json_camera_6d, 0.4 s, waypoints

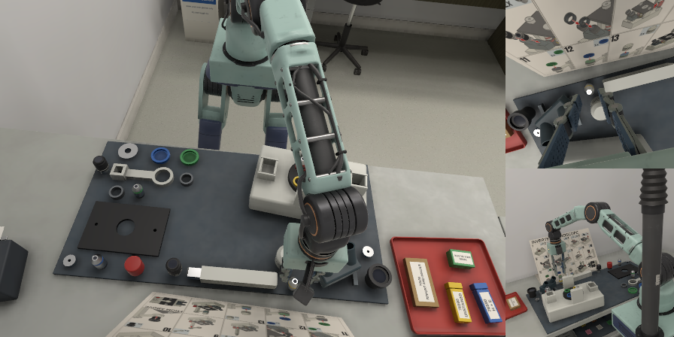R 93 217 665, -5 56 83, -100 -9 0, 37. Base. Camera 767, 5 -56 -83
{"arm": {"position": [0.093, 0.217, 0.665], "rotation": [-0.072, 0.825, -0.560, -0.996, -0.089, -0.004], "gripper": 0.037}, "base": [0.000, 0.000, 0.000]}

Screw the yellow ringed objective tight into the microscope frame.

{"arm": {"position": [0.092, 0.244, 0.706], "rotation": [-0.073, 0.824, -0.562, -0.996, -0.090, -0.003], "gripper": 0.036}, "base": [0.000, 0.000, 0.000]}
